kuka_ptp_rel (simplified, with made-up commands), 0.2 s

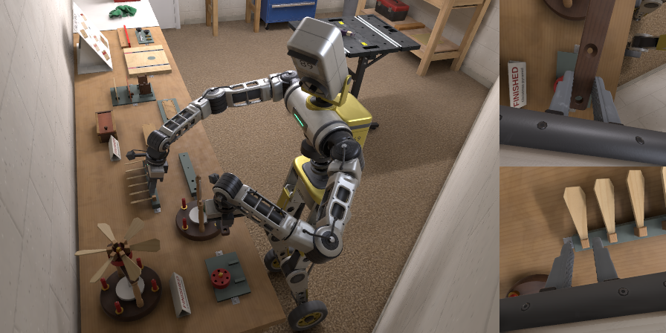R joints 80 11 -85 50 -108 75 39, 627 -89 97, 24 1 -97, 2 -100 0, 26. L joints 65 52 -49 102 90 -104 131, 439 234 204, -2 -23 -97, -100 8 0, 25. Torso joints 467. Base. Camera 636 944 1101, -26 -70 -67, -95 31 5

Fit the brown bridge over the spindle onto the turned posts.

L: PTP_REL {A1 9.01, A2 -4.03, A3 -6.69, A4 -2.61, A5 3.80, A6 0.68, A7 3.06}
L: GRIP(0.0)
